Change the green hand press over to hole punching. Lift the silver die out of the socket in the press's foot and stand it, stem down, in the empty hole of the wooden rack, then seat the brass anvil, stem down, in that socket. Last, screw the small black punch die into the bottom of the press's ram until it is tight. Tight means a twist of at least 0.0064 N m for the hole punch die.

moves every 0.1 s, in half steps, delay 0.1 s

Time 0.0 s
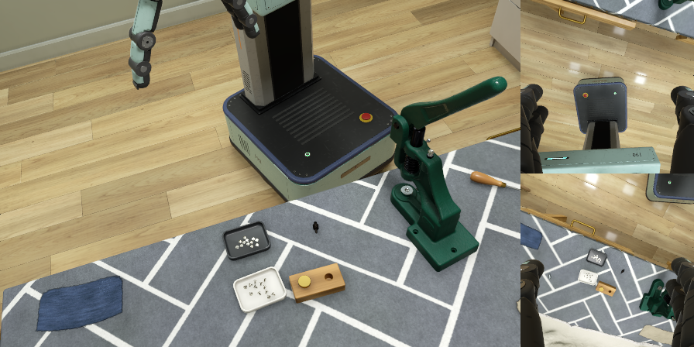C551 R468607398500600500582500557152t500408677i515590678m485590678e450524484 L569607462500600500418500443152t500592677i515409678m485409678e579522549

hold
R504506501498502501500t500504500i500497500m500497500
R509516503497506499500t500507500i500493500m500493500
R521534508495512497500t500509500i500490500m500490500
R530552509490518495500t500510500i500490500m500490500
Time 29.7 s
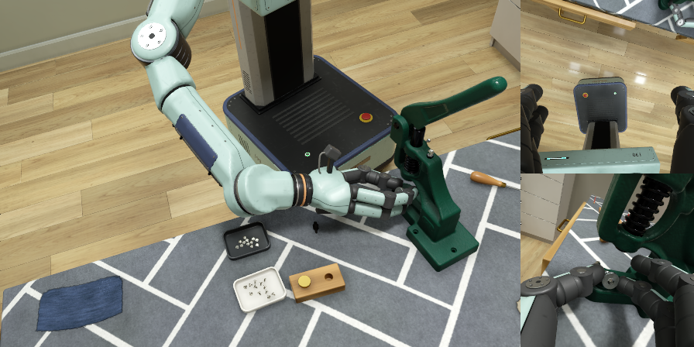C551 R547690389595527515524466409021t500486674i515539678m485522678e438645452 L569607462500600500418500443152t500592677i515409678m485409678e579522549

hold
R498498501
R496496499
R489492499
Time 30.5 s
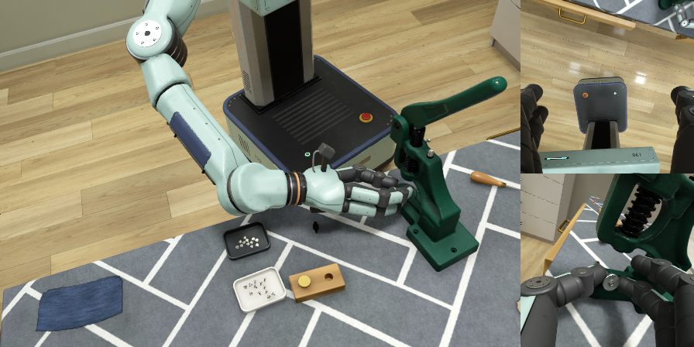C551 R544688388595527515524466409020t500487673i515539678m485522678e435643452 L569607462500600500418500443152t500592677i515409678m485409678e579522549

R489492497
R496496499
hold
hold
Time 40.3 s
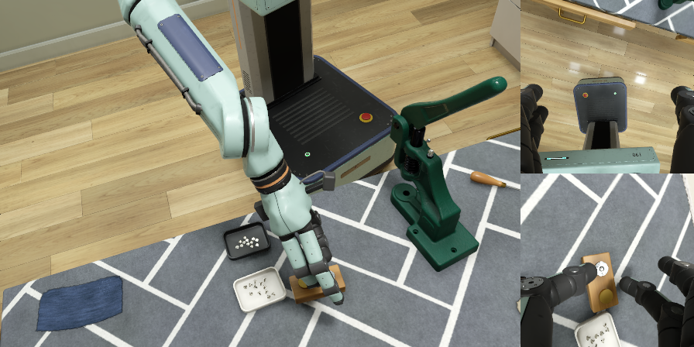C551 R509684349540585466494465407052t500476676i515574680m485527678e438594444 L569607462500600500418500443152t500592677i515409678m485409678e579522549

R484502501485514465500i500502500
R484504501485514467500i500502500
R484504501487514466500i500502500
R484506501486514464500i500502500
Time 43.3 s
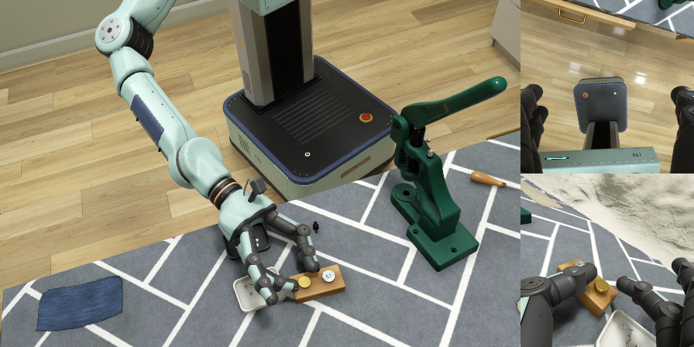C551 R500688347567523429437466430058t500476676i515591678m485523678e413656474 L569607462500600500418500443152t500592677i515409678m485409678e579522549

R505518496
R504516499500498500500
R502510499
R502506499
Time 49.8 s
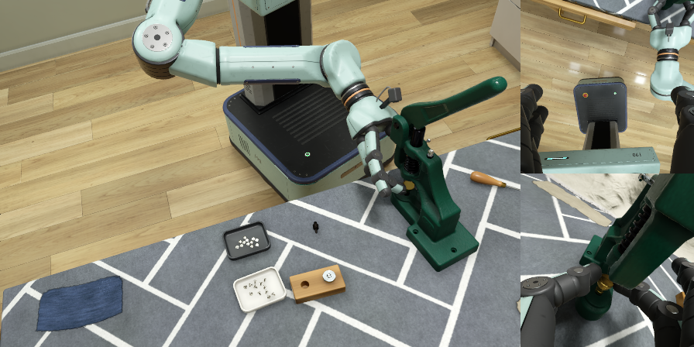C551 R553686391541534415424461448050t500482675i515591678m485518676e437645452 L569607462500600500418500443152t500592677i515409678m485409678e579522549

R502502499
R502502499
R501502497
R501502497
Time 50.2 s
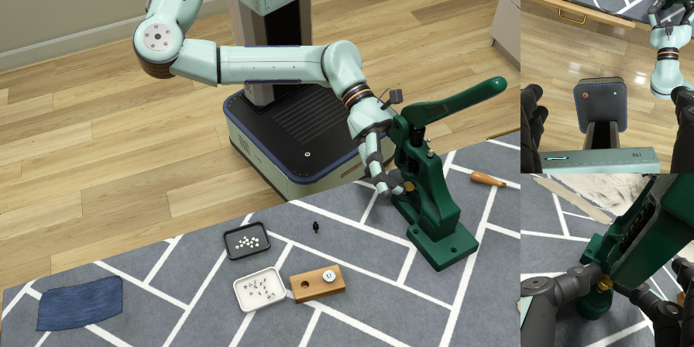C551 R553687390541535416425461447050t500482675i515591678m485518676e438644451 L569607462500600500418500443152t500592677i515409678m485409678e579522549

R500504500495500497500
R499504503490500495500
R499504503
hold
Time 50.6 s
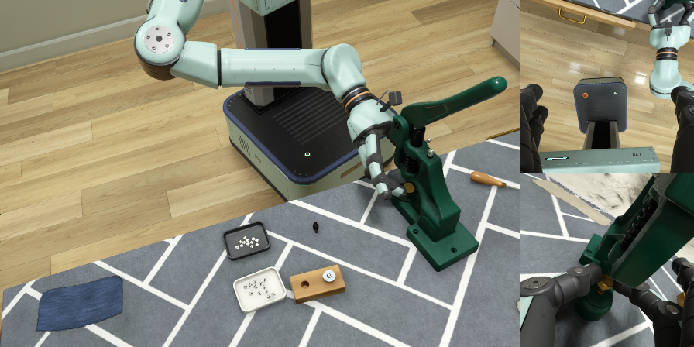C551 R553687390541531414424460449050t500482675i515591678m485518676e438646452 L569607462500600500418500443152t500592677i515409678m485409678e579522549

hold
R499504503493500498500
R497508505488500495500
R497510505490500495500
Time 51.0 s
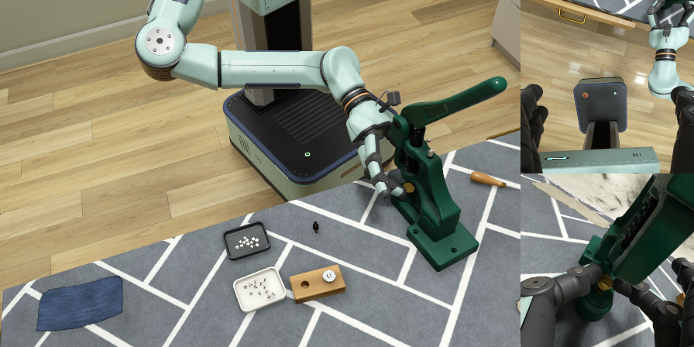C551 R553688390542528414424460450050t500482675i515591678m485518676e437648453 L569607462500600500418500443152t500592677i515409678m485409678e579522549

R499510503
R500508500
R500508500e500512506
Re500512506
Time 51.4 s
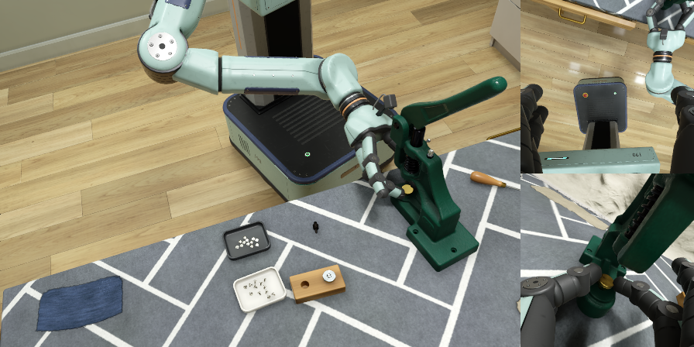C551 R553690391542523412423459452050t500482675i515591678m485518676e437652455 L569607462500600500418500443152t500592677i515409678m485409678e579522549

hold
R500502500500500500500
hold
hold
Rt500494500m500504499
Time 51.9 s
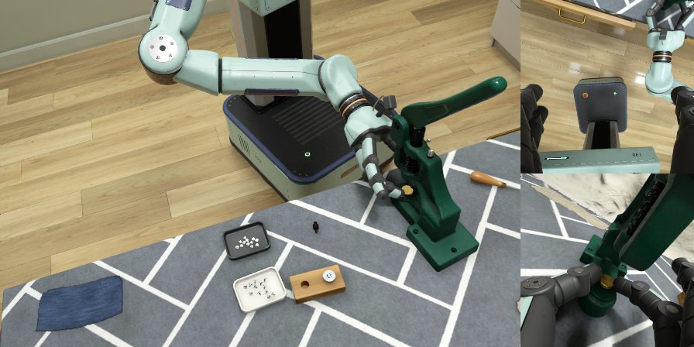C551 R553690391542523412422459452050t500482675i515591678m485518676e437653456 L569607462500600500418500443152t500592677i515409678m485409678e578522549

Rt500495499
Rt500495499m500504499
Rt500494500m500505500
Rt500494502m500503501
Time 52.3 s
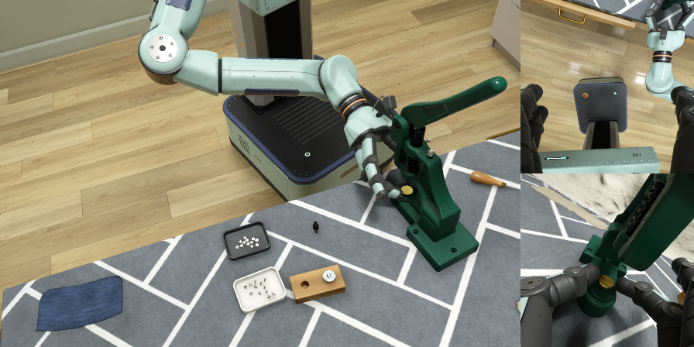C551 R553690391542523412422459452056t500478674i515591678m485523675e437653456 L569607462500600500418500443152t500592677i515409678m485409678e578522549

hold
Rt500498503m500500501
Rt500502502
Rt500505501
Rt500507500
Rt500508498
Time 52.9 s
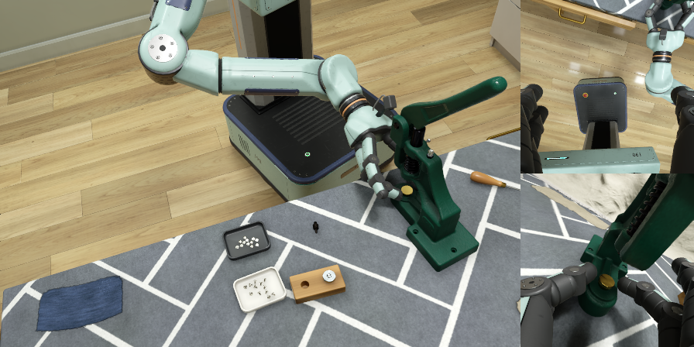C551 R553690391543523413422459452058t500476677i515591678m485524676e437653456 L569607462500600500418500443152t500592677i515409678m485409678e578522549

Rt500506497
R499500498t500500498
Rt500470500i500455501m500518502
R500498500t500463500i500459501m500521502
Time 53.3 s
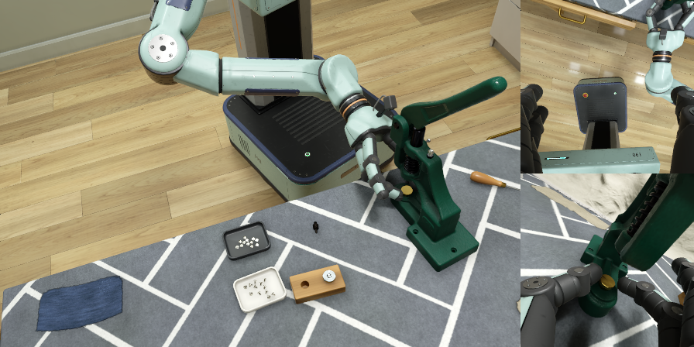C551 R553690391542523412422459452053t500482675i515591678m485524676e437653456 L569607462500600500418500443152t500592677i515409678m485409678e579522549

R500496500t500463499
R501496502t500475499i500489497
R500492500500498500500t500486499m500503500
R499486498497494499500t500507501
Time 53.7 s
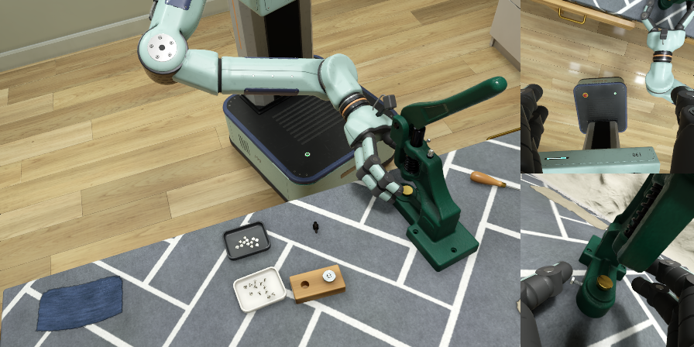C551 R553689391542523412422459452083t500440675i515548679m485544678e437652455 L569607462500600500418500443152t500592677i515409678m485409678e579522549

R498488494497490497500t500513502
R497492490498486494500t500513502
R496496487498484494500
R496496487498482494500t500503500
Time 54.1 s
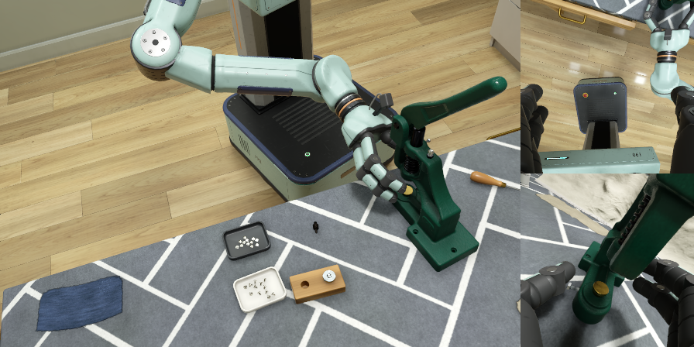C551 R553687390548521415425461447073t500450677i515546678m485545678e434648455 L569607462500600500418500443152t500592677i515409678m485409678e579522549

R496496489498480494500
R496498489496482495500
R496500489496484495500
R498502492499488496500
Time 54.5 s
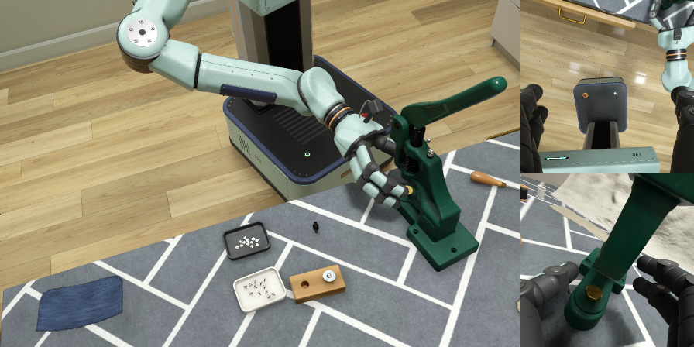C551 R552686387560517422431462439070t500453677i515546678m485545678e429642455 L569607462500600500418500443152t500592677i515409678m485409678e579522549

R497504497499492498500
R500504500
R500506500500498500500
hold
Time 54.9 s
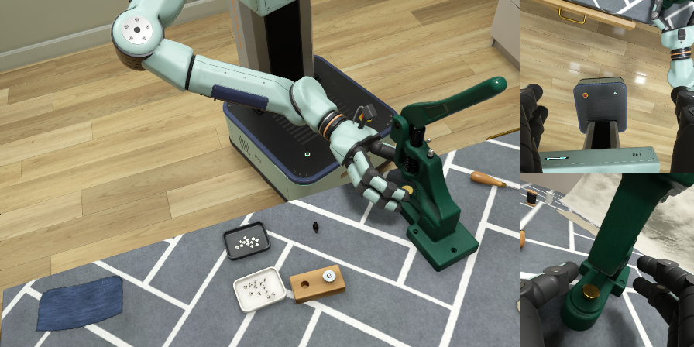C551 R552687386565516425434463435070t500453677i515546678m485545678e427642455 L569607462500600500418500443152t500592677i515409678m485409678e578522549

R500510500
R500520500
R500530500
R500536500
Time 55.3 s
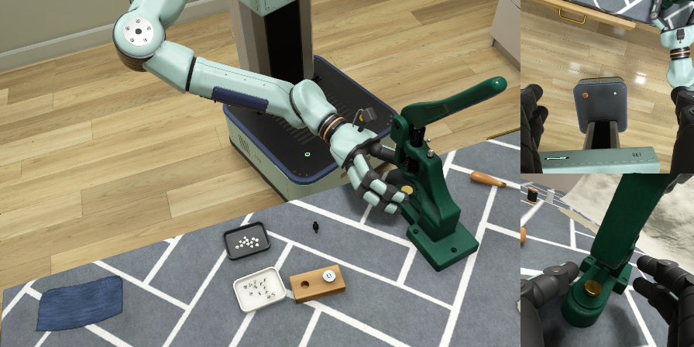C551 R552689386565515426434463435069t500454676i515546678m485545678e427643456 L569607462500600500418500443152t500592677i515409678m485409678e578522549

R496540501
R492538502t500493501
R491536505t500490501
R490536507t500488502
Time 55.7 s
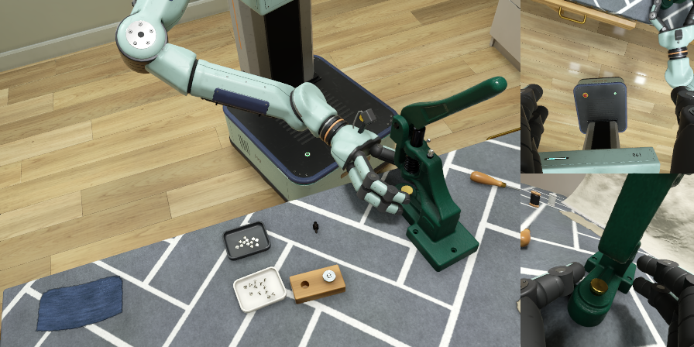C551 R553690387566514426433466434062t500461675i515546678m485545678e427646457 L569607463500600500418500443152t500592677i515409678m485409678e579522549

R489536512t500486502
R490536514t500484501
R490536516t500482501
Rt500480501
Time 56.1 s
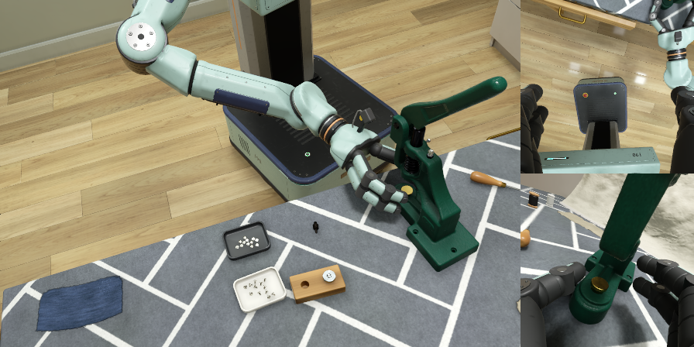C551 R552690388565513425432466435061t500462676i515546678m485545678e427647458 L569607463500600500418500443152t500592677i515409678m485409678e579522549

Rt500478501
Rt500476501
R499534509t500475500
Rt500473500
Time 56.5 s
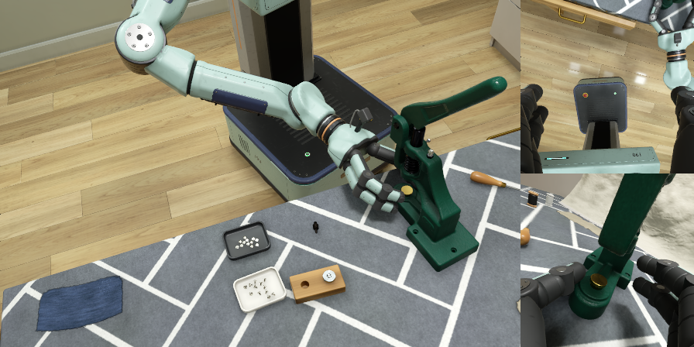C551 R551691388565513425432466435061t500461676i515546678m485545678e426648459 L569607462500600500418500443152t500592677i515409678m485409678e578522549

R499526509t500472500
R501512508t500471500
R503498510t500471499
R508484510t500473499
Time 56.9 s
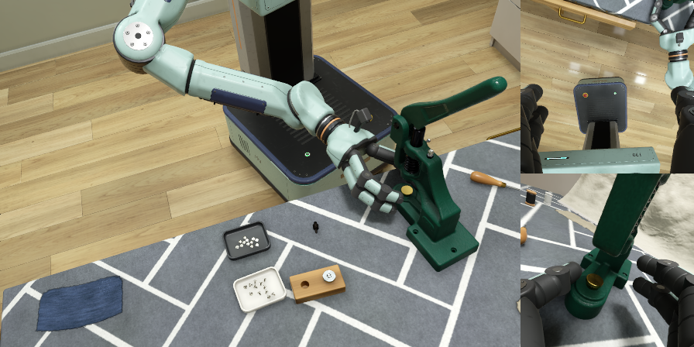C551 R550690387564514424432465436068t500455676i515546678m485545678e426646458 L569607462500600500418500443152t500592677i515409678m485409678e579522549

R507478515t500476499
R499474509t500501500
R494482508t500517501
Rt500520501
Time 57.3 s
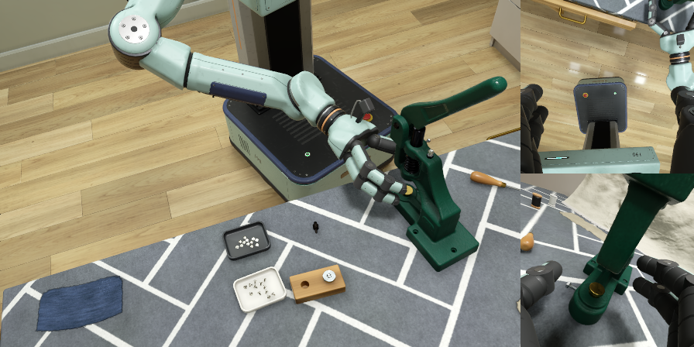C551 R551686390565516426434463434088t500435676i515546678m485545678e425641456 L569607462500600500418500443152t500592677i515409678m485409678e579522549

R500498500t500514500 L500500500
hold
hold
Rm500501500
Rt500494503i500506502m500507502
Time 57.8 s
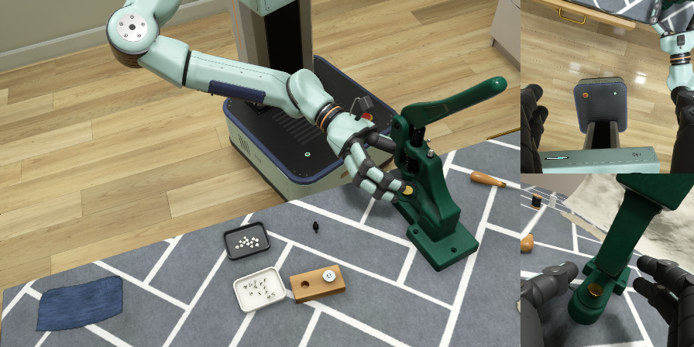C551 R551685390565516426434463435070t500452676i515546678m485545678e425640456 L569607462500600500418500443152t500592677i515409678m485409678e578522549

Rt500479504i500519503m500520503
Rt500469503i500535502m500535502
R501500502t500468498i500535498m500535498
Ri500522497m500522497
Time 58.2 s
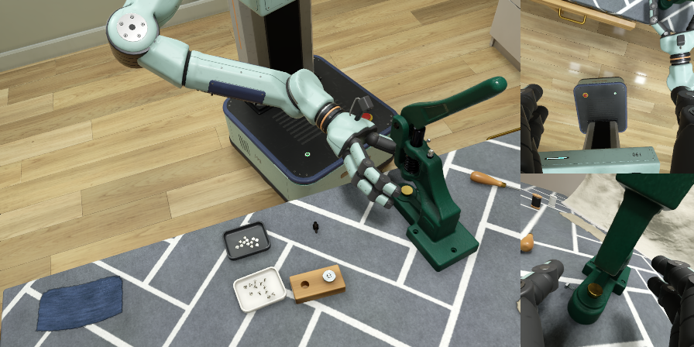C551 R551685390565516426434463435124t500426681i515573682m485573682e424640456 L569607462500600500418500443152t500592677i515409678m485409678e578522549

Rt500487497i500512497m500512497
Rt500491498i500505499
Rt500496499
R498500501t500502500i500498500m500499500
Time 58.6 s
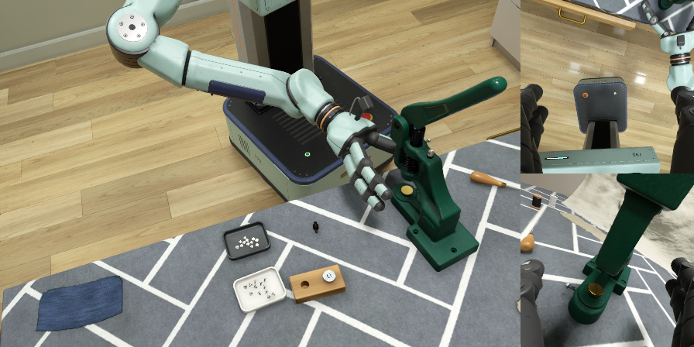C551 R551685390565516426434463435152t500407677i515590678m485590678e424640456 L569607462500600500418500443152t500592677i515409678m485409678e579522549

R494498508t500507500i500494500m500495500
R489498518t500509500i500492500m500491500
R478494535t500510500i500491500m500490500
R467492547t500509499i500490499m500490499
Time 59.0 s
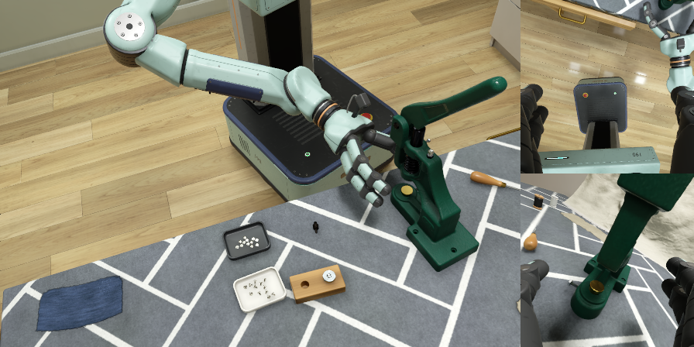C551 R549685393565516426434463435144t500416677i515583679m485582679e423640457 L569607462500600500418500443152t500592677i515409678m485409678e579522549

R460490557498498501500t500508499i500490499m500490499
R458488558499496503500t500506500i500490500m500490500
R460488546496492508500t500506500i500490500m500490500
R466488532495486510500t500507500i500489500m500489500 L500500500
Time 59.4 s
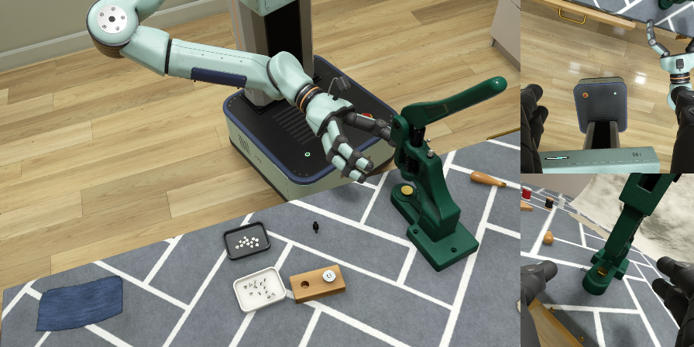C551 R540682404566516427436462434121t500426677i515570678m485570678e414638463 L569607462500600500418500443152t500592677i515409678m485409678e579522549

R474486511492478515500t500507500i500489500m500489500
R478486497490474520500t500508500i500489500m500489500
R482486489490472522500t500508500i500489500m500489500
R483488487490472522500t500508500i500489500m500489500
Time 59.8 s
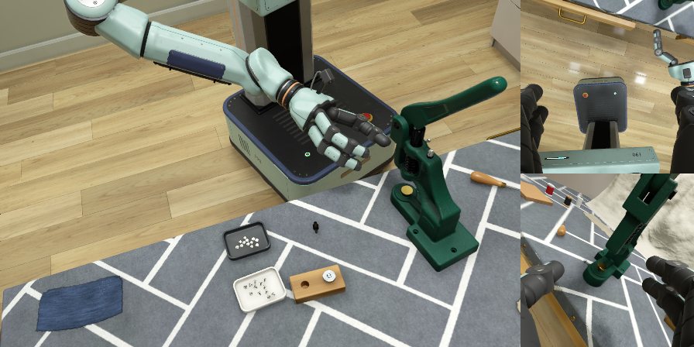C551 R535680407574521436452450428098t500435677i515556678m485556678e407624464 L569607462500600500418500443152t500592677i515409678m485409678e579522549

R482488485488472523500t500509500i500489495m500489495
R483490487488470523500t500509500i500488489m500489489
R483490487491470524500t500509500i500489485m500489485
R483492487490472522500t500509497i500490487m500490487
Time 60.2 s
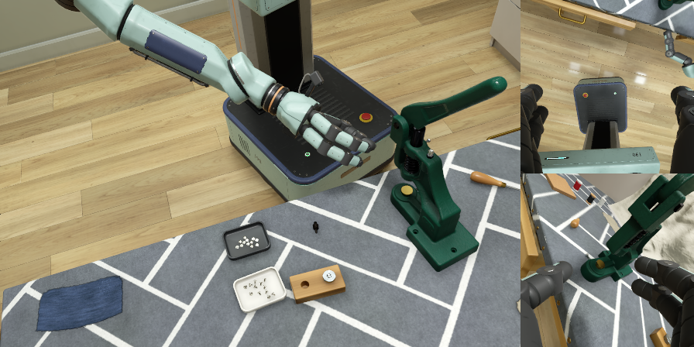C551 R532678404582529451477438425071t500446677i515540670m485540670e405609464 L569607462500600500418500443152t500592677i515409678m485409678e578522549

R488494489492476520500t500510492i500491493m500491493
R489498491494482514500t500510487i500490497m500490497
R491498492494484513500t500510485i500494499m500494499e471584539
R487498487492482515500t500510490i500495500m500495500e480592536
